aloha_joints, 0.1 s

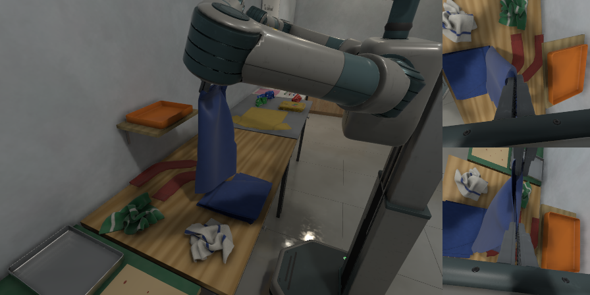R joints 104 22 -82 111 -95 70 0, 587 80 1283, 35 45 -82, 93 -3 37, 4. L joints 110 48 -86 120 91 -88 -18, 588 211 1281, 39 -8 -92, 92 1 39, 4. Torso joints 828. Base. Camera 193 889 1479, 38 -79 -48, -90 -43 -1
[1.925, 0.846, -1.501, 2.090, 1.582, -1.539, -0.322, 0.03, 1.814, 0.385, -1.435, 1.938, -1.666, 1.226, -0.002, 0.03, 0.828, 0.000, 0.000, 0.000]

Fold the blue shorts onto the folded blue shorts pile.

[1.902, 0.832, -1.511, 2.049, 1.556, -1.524, -0.348, 0.00, 1.803, 0.382, -1.454, 1.895, -1.668, 1.207, -0.051, 0.01, 0.827, 0.000, 0.000, 0.000]
